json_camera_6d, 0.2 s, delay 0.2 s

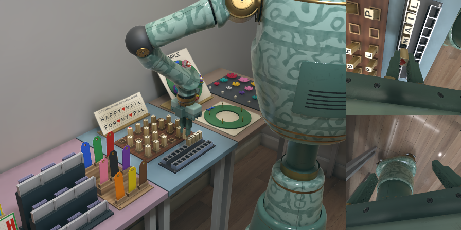R 626 -8 1749, -1 87 49, 99 6 -8, 110. L 48 59 1608, -1 87 49, 75 33 -58, 15. Base. Camera 924, 1 -87 -49
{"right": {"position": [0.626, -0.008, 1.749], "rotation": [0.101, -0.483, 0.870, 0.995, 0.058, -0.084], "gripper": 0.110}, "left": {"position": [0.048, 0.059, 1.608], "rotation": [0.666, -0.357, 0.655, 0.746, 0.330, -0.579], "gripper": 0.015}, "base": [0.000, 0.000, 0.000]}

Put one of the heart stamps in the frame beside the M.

{"right": {"position": [0.626, -0.008, 1.749], "rotation": [0.101, -0.483, 0.870, 0.995, 0.058, -0.084], "gripper": 0.110}, "left": {"position": [0.047, 0.069, 1.614], "rotation": [0.663, -0.358, 0.658, 0.749, 0.328, -0.576], "gripper": 0.000}, "base": [0.000, 0.000, 0.000]}
